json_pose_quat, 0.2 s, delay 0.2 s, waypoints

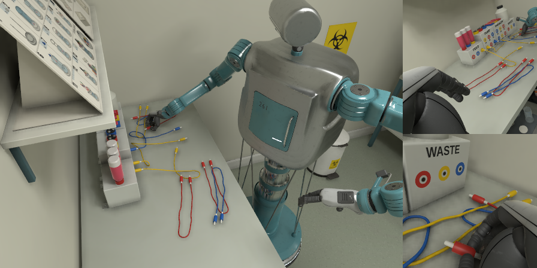R 322 -609 1, 52 -5 -85, -10 -100 0, 2, tips 18 34 105, 18 58 107, 6 43 73. L 292 327 250, -18 -34 -92, -64 75 -15, 96, tips 15 12 123, 21 -106 124, 4 -106 125. Base. Camera 920 491 978, -51 -58 -64, -75 66 0
{"right": {"position": [0.322, -0.609, 0.001], "rotation": [0.012, 0.961, -0.047, 0.272], "gripper": 0.002, "thumb": [0.018, 0.034, 0.105], "index": [0.018, 0.058, 0.107], "middle": [0.006, 0.043, 0.073]}, "left": {"position": [0.292, 0.327, 0.250], "rotation": [0.143, 0.325, -0.926, 0.131], "gripper": 0.096, "thumb": [0.015, 0.012, 0.123], "index": [0.021, -0.106, 0.124], "middle": [0.004, -0.106, 0.125]}, "base": [0.000, 0.000, 0.000]}

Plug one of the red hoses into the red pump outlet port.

{"right": {"position": [0.321, -0.609, 0.026], "rotation": [0.013, 0.961, -0.046, 0.273], "gripper": 0.000, "thumb": [0.018, 0.038, 0.104], "index": [0.019, 0.054, 0.106], "middle": [0.006, 0.043, 0.069]}, "left": {"rotation": [0.143, 0.331, -0.924, 0.130]}}
